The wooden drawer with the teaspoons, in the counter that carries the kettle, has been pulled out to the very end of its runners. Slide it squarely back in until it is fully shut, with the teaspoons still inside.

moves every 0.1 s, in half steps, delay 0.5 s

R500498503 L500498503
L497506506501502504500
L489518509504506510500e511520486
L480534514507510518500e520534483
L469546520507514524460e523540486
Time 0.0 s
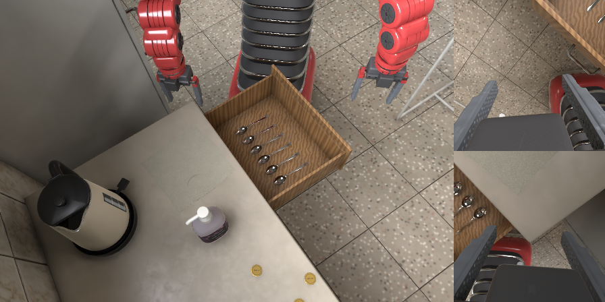C564 R453703389500600500403500523080e457634439 L582703381500600500403500523080e566613423

L462554527506516528460e527546490
L456556533500518531460e533540498
L452558537497520534460e542532500
L449560543492520537460
L448558544489520537500
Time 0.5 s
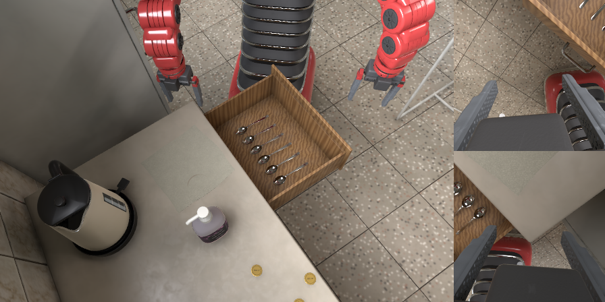C564 R453703389500600500403500523080e456634439 L579708383491600504404491528066e569617421

L447558546486520537500
L445554547482518535500
L447552546480516534500
L449546543479514533500
L449544543479514530500
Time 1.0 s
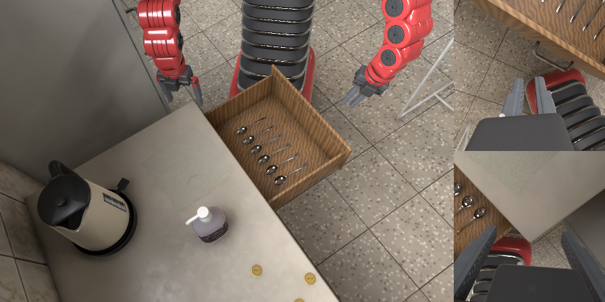C564 R453703389500600500403500523080e456633439 L569723391467594506415468542000e578624422

L455538534479512527500
L456532530479510524500
L463520520480508520500
L472514512483506514500
L482504504487502510500
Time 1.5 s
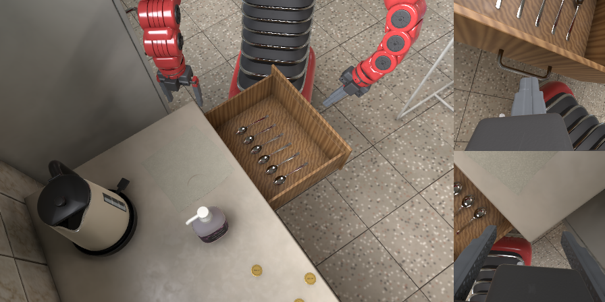C564 R453703389500600500403500523080e456633439 L557735400445583500431455557000e587634425

hold
hold
hold
hold
hold
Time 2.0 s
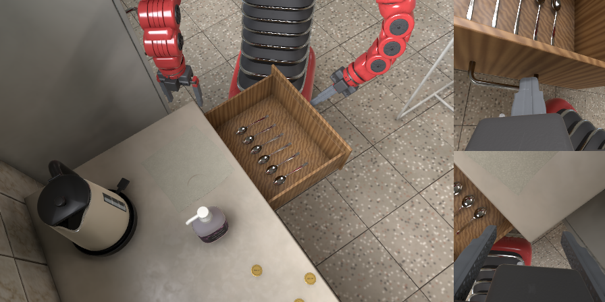C564 R453703389500600500403500523080e456633438 L550740404433574493442454567000e588643429

hold
L500496503
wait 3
L493496496
L484498490497498500500
L473498482496496499500
L462500476493494499500
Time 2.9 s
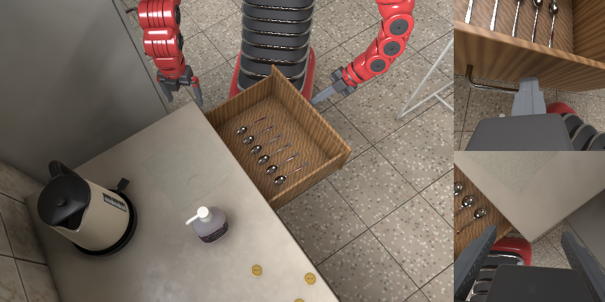C564 R453703389500600500403500523080e456633438 L549740404433574492442454567000e589643429

L445498465489492497500
L428498457484488499500
R500498503 L411496448484486499500
L402498443482484499500
L396496440482484499500
L393496440480484497500
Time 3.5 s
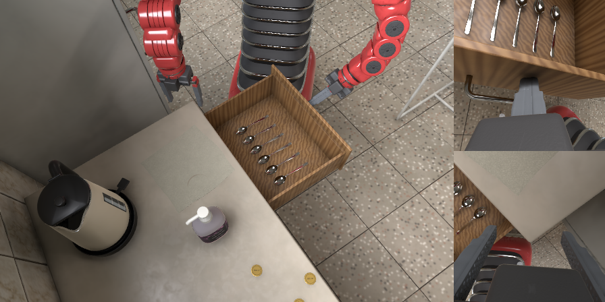C564 R453703389500600500403500523080e456633438 L545740401433574489440456567000e586643428

L395496439480484497500
L395496439480484497500
L396498440479484499500
L396498440480484497500
L398498439480484497500
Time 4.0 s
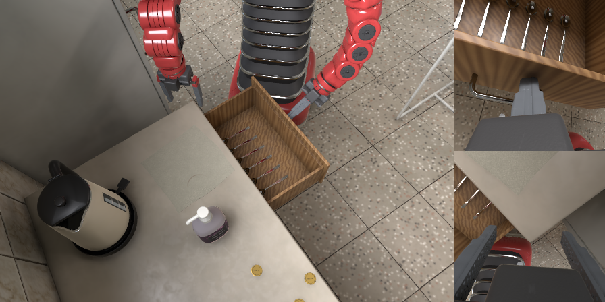C564 R453703389500600500403500523080e457633439 L524740388437572472432466565000e565645428

L396496437480484497500
L403498444480484497500
L411494448480484497500
L425496460483486500500
L438494467486490500500
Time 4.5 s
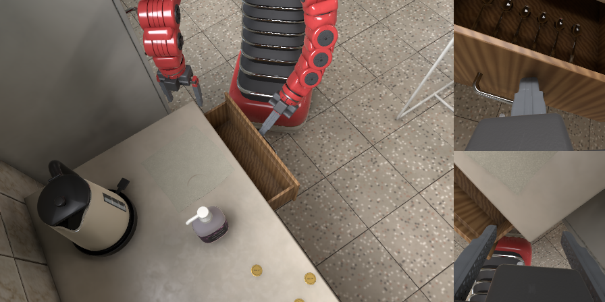C564 R453703389500600500403500523080e457633439 L501740375442568455424476561000e539651431

L457498478490492501500
L472496486
L483496492
L491496494
L496498499
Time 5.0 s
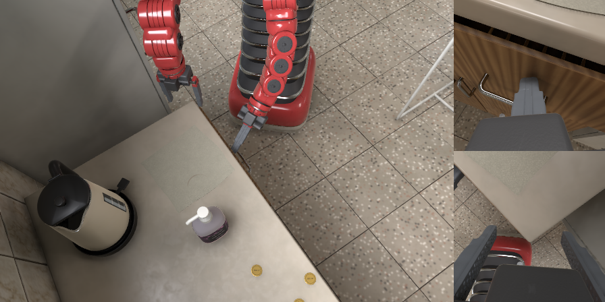C564 R453703389500600500403500523080e457633439 L481740363449562441418485555000e521661437

L496498499
hold
L494498497
L493498496
hold
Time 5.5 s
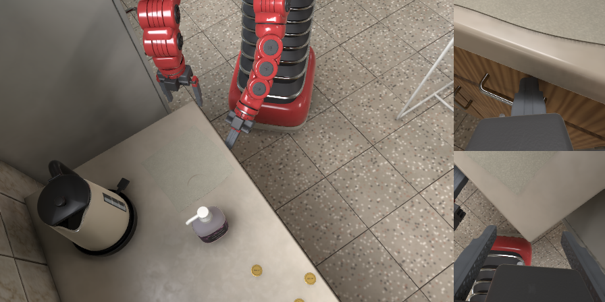C564 R453703389500600500403500523080e457633439 L476740360450560437416486553000e519664438

L490498496
L489498494
L487498493
hold
hold
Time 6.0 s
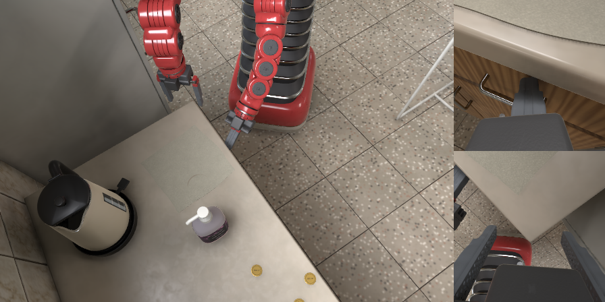C564 R453703389500600500403500523080e457633438 L476740360451560437416486553000e519664438

hold
hold
hold
hold
L497498500
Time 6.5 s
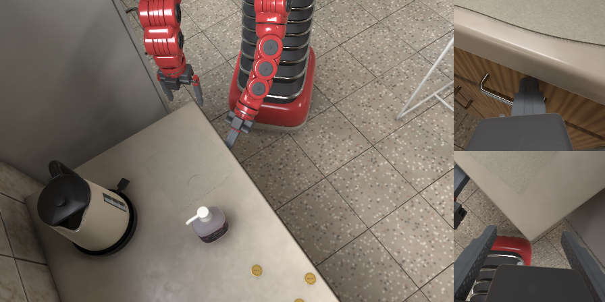C564 R454703389500600500403500523080e456633438 L476740360451561438416486553000e519664437

L510498507
L534494522e510490518
L557492536
L554490534e517496531
R501496504 Le512514528
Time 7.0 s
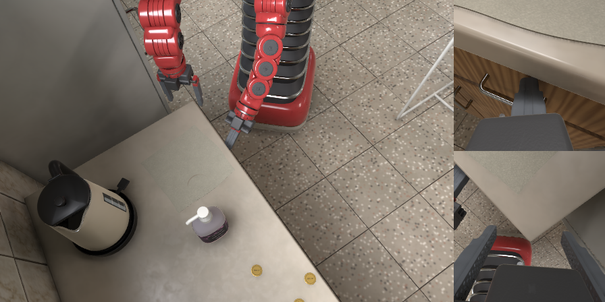C564 R453703389500600500403500523080e456633438 L476740360451561438416486553000e519664437

R503498503 L511498506e509534528
Le510536527
R501498501 Le512538525
L500496503e516542524
Le520542522
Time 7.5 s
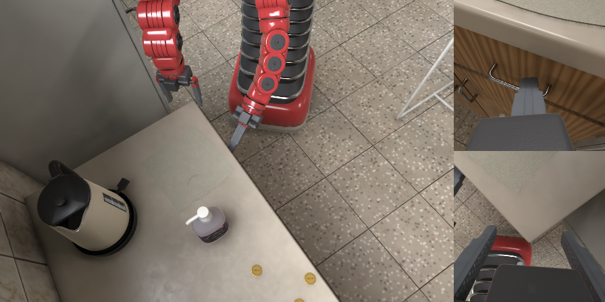C564 R453703389500600500403500523080e456633439 L483739364450560437416486553000e521661442

Le526542520
Le530538515
Le534536511
Le535532507
Le538532501
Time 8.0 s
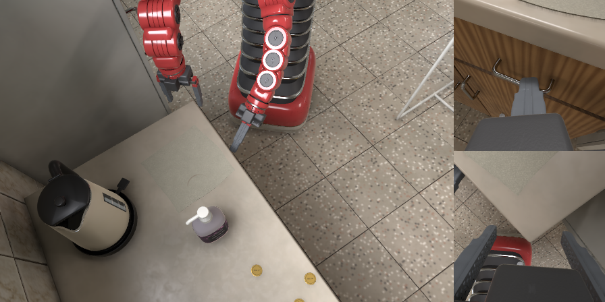C564 R453703389500600500403500523080e457633439 L484739364450561438416486553000e523668448

Le538530498
Le538528495
Le532524496
Le531522494
Le528520494
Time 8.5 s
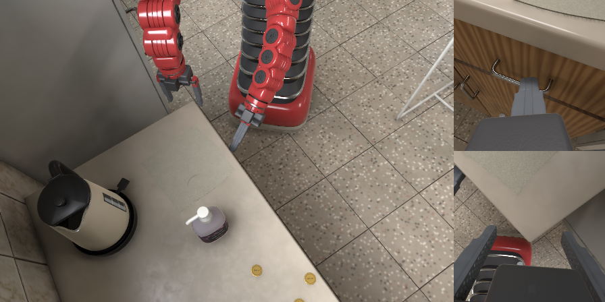C564 R453703389500600500403500523080e457633438 L484739364451561438416487553000e530676451

Le527520493
Le523520494
Le518518493
Le518522493
Re500498494 Le516522496
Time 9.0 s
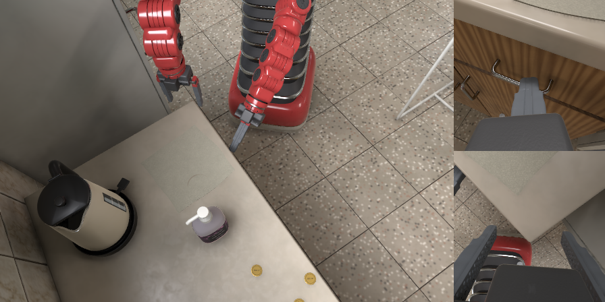C564 R453703389500600500403500523080e457633438 L484739364451561437416487553000e537681451

Re500500494 L506496506499500501540e518524498
Re500498494 L533486518499500501540e551524511
L563476539500500500540e591522525
L580472550500502500540e609514529
L571472548500502500540
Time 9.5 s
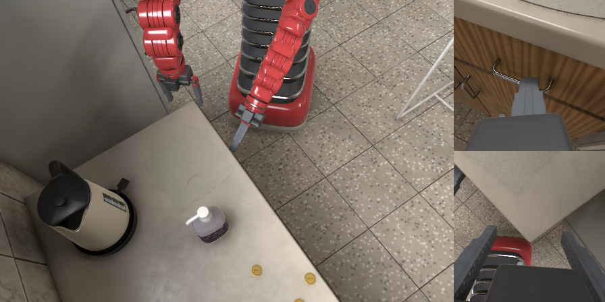C564 R453703389500600500403500523080e456634438 L484739364451560437416487553000e541685450

L543480531500504503540
L519490515501502501536
L504498504501502501500
hold
hold
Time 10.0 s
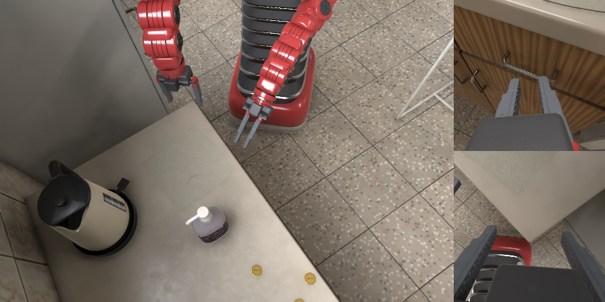C564 R453703389500600500403500523080e457634438 L494735370452560436416488552036e558688455

hold
hold
hold
hold
L501498504
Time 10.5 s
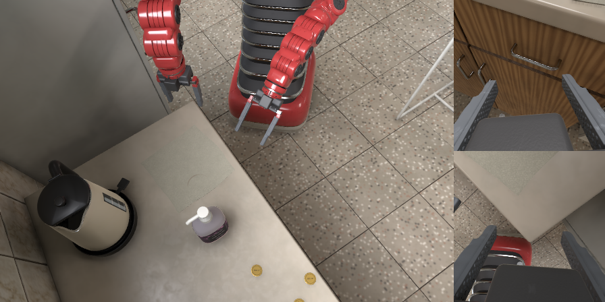C564 R453703389500600500403500523080e457634438 L498734373451560437416487553080e562688456

hold
hold
L501496501
hold
hold
hold
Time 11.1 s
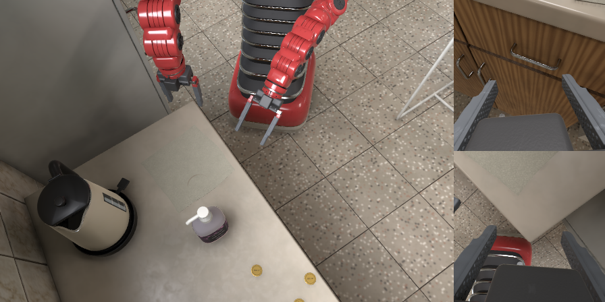C564 R453703389500600500403500523080e457634438 L498734373451560437416487553080e562688456

hold
hold
hold
hold
hold
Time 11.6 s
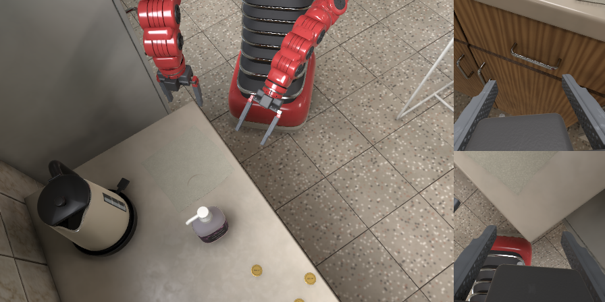C564 R453703389500600500403500523080e457634438 L498734373451560437416487553080e562688456

hold
hold
hold
hold
hold
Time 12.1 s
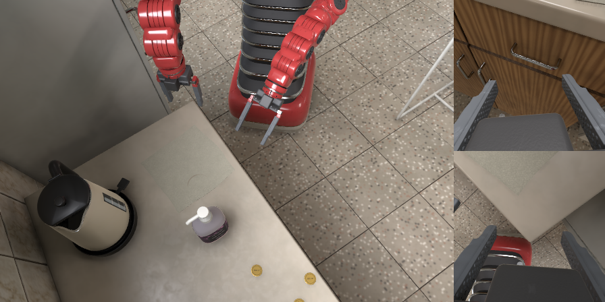C564 R453703389500600500403500523080e457634438 L498734373451560437416487553080e562688456

done
